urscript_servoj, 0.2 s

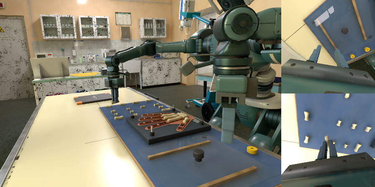R joints 92 43 -105 72 96 -77 3, 561 -302 798, 1 1 -100, -42 91 0, 9. L joints 93 63 -93 89 -88 90 -21, 488 384 869, 0 0 -100, -72 -69 0, 46. Torso joints 291. Base. Camera 783 657 1034, -35 -91 -21, -93 37 -4
servoj([1.6001, 0.7445, -1.8240, 1.2486, 1.6701, -1.3463, 0.0602]) # right
rq_move(235) # right
servoj([1.6286, 1.1007, -1.6167, 1.5477, -1.5422, 1.5724, -0.3579]) # left
rq_move(148) # left
set_torso([0.291])
set_base([0.000, 0.000, 0.0000])

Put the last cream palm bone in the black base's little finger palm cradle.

servoj([1.6395, 0.7555, -1.8290, 1.4359, 1.6551, -1.3682, -0.1578]) # right
rq_move(241) # right
servoj([1.6247, 1.1005, -1.6098, 1.5469, -1.5444, 1.5755, -0.3582]) # left
